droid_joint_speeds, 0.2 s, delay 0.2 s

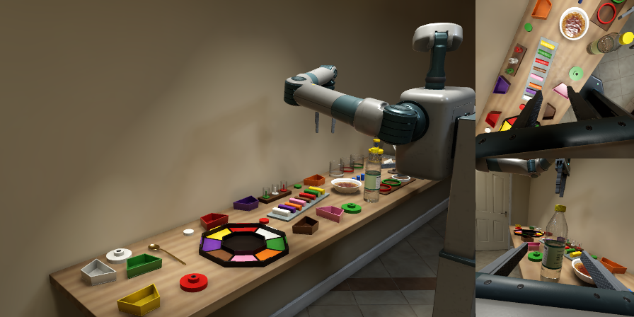R joints -37 56 15 89 -20 71 -116, 383 -461 152, 51 86 0, 86 -51 0, 128. L joints 100 -2 -84 79 98 -98 -151, 572 -138 378, 0 0 -100, -80 -60 0, 60. Torso joints 858. Base. Camera -497 1540 764, 67 -69 -26, -72 -70 -1

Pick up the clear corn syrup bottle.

[0.00, 0.00, 0.00, 0.00, 0.00, 0.00, 0.00, 0.00, 0.00, -0.02, 0.00, -0.03, 0.00, -0.01, -0.04, 0.53, 0.000, 0.000, 0.000, 0.00]
